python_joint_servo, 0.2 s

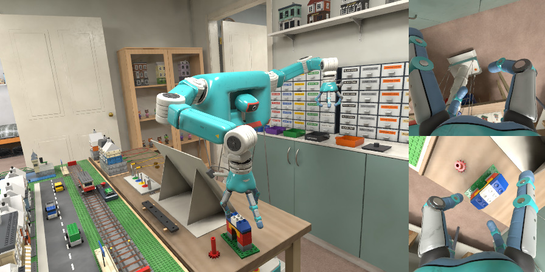R joints 59 65 -69 68 92 -79 -64, 501 -472 897, -9 3 -100, 22 97 1, 64, tips 0 -40 123, 86 0 117, 0 37 123, -87 0 116. L joints 67 102 -59 128 -76 85 71, 331 401 1084, 1 1 -100, 89 46 1, 54, tips 0 33 114, 96 0 108, 0 -34 114, -96 0 109. Torso joints 500. Base. Camera 966 -946 1269, -77 60 -22, 63 78 -8
right.servo_j([1.038, 1.138, -1.208, 1.179, 1.606, -1.382, -1.116])
right.gripper.move(0.064)
right.move_thumb(0.000, -0.040, 0.123)
right.move_index(0.086, 0.000, 0.117)
right.move_middle(0.000, 0.037, 0.123)
right.move_ring(-0.087, 0.000, 0.116)
left.servo_j([1.170, 1.773, -1.033, 2.225, -1.320, 1.488, 1.232])
left.gripper.move(0.054)
left.move_thumb(0.000, 0.033, 0.114)
left.move_index(0.096, 0.000, 0.108)
left.move_middle(0.000, -0.034, 0.114)
left.move_ring(-0.096, 0.000, 0.109)
torso.move(0.500)
base.move(0.000, 0.000, 0.000)

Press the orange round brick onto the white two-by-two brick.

right.servo_j([1.088, 1.202, -1.170, 1.186, 1.611, -1.437, -1.168])
right.gripper.move(0.099)
right.move_thumb(0.000, -0.056, 0.123)
right.move_index(0.093, 0.000, 0.111)
right.move_middle(0.000, 0.056, 0.123)
right.move_ring(-0.095, 0.000, 0.110)
left.servo_j([1.170, 1.773, -1.034, 2.226, -1.320, 1.488, 1.232])
